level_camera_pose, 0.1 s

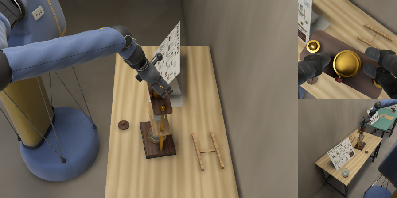R 53 1032 965, 41 89 22, 56 -5 -83, 58, tips 0 -41 176, 15 39 178, -15 40 178. Base. Camera 1421, 0 75 66, 100 -1 0
R513758491541589522556495417058t500500500i500500500m500500500 B500500500

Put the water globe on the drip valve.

R517753496543590511555484418059m500501500
